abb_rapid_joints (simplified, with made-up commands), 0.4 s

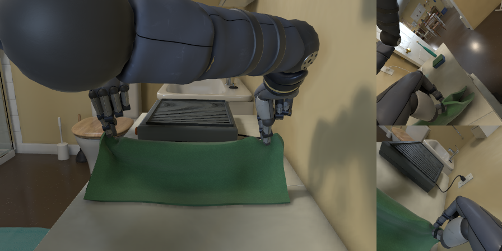R joints 23 66 -24 82 99 -53 -54, 549 -438 122, 16 4 -99, 72 68 15, 0, tips 14 34 124, 17 48 125, 6 45 63, -10 43 56, -22 42 51. L joints 63 -1 -86 86 95 -57 -60, 322 -219 124, 0 -23 -97, 69 71 -17, 0, tips 14 -33 125, 17 -48 124, 6 -45 63, -10 -43 56, -22 -42 51. Torso joints 724. Camera 53 -752 314, 64 71 -29, 74 -67 1
T_ROB_R: MoveAbsJ [22.8,65.5,-23.7,82.3,99.2,-52.8,-53.8], v10, fine, tool0;
T_ROB_R: g_MoveTo 0.0;
T_ROB_R: Set_thumb [14.0,34.0,124.0];
T_ROB_R: Set_index [17.2,47.9,124.6];
T_ROB_R: Set_middle [6.3,44.9,62.6];
T_ROB_R: Set_ring [-10.1,43.2,55.8];
T_ROB_R: Set_little [-21.8,41.8,50.8];
T_ROB_L: MoveAbsJ [62.7,-1.1,-85.8,86.3,95.4,-56.7,-60.4], v10, fine, tool0;
T_ROB_L: g_MoveTo 0.0;
T_ROB_L: Set_thumb [13.9,-33.4,124.7];
T_ROB_L: Set_index [17.4,-47.6,124.5];
T_ROB_L: Set_middle [6.3,-44.9,62.9];
T_ROB_L: Set_ring [-9.8,-43.4,55.6];
T_ROB_L: Set_little [-21.9,-41.7,50.7];
Set_torso [723.6];

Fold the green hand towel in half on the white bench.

T_ROB_R: MoveAbsJ [37.5,52.5,-36.8,74.1,78.3,-58.2,-42.7], v300, fine, tool0;
T_ROB_R: g_MoveTo 0.6;
T_ROB_R: Set_thumb [19.2,65.7,109.9];
T_ROB_R: Set_index [23.9,17.1,105.6];
T_ROB_R: Set_middle [6.3,44.1,63.2];
T_ROB_R: Set_ring [-10.2,42.8,55.9];
T_ROB_R: Set_little [-21.4,41.7,51.0];
T_ROB_L: MoveAbsJ [56.5,4.4,-83.2,78.5,101.1,-59.5,-77.8], v300, fine, tool0;
T_ROB_L: Set_thumb [18.9,-69.3,108.7];
T_ROB_L: Set_index [23.4,-16.9,105.6];
T_ROB_L: Set_middle [6.3,-44.6,63.0];
T_ROB_L: Set_ring [-9.9,-43.7,55.5];
T_ROB_L: Set_little [-21.3,-41.3,51.3];
